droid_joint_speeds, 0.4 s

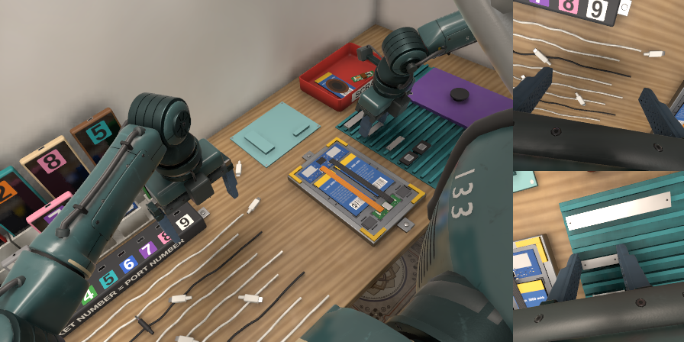R joints 75 61 -98 112 -117 65 -122, 447 -272 29, 24 0 -97, 0 -100 0, 45. L joints 80 37 -82 101 82 -93 63, 459 144 128, 0 0 -100, 0 -100 0, 110. Torso joints 396. Base. Camera 64 247 655, 57 -32 -76, -63 -76 -16

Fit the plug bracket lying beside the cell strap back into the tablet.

[0.08, -0.49, -0.01, 0.00, -0.04, 0.23, 0.46, 0.68, 0.00, 0.00, 0.00, 0.00, 0.00, 0.00, 0.00, 0.00, 0.001, 0.000, 0.000, 0.000]
